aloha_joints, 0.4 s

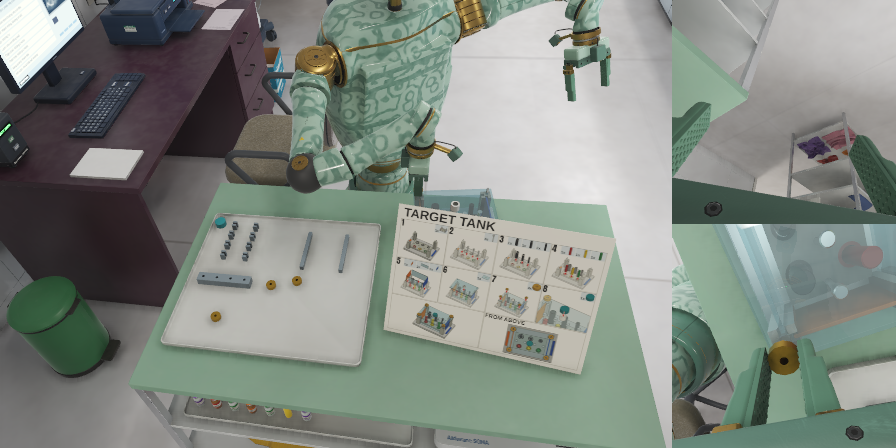R joints 78 37 -69 123 131 -134 -100, 393 -136 120, -1 0 -100, 78 -63 -1, 22. L joints 135 85 -110 127 119 -102 74, 428 378 231, 38 0 -92, 0 100 0, 110. Torso joints 307. Base. Camera 1189 -738 1056, -62 28 -73, 49 87 -8
[2.360, 1.481, -1.922, 2.221, 2.078, -1.775, 1.293, 1.00, 1.368, 0.648, -1.204, 2.142, 2.287, -2.331, -1.746, 0.20, 0.307, 0.000, 0.000, 0.000]

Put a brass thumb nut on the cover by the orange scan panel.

[2.360, 1.481, -1.922, 2.221, 2.078, -1.775, 1.294, 1.00, 1.358, 0.647, -1.205, 2.145, 2.275, -2.329, -1.747, 0.00, 0.307, 0.000, 0.000, 0.000]
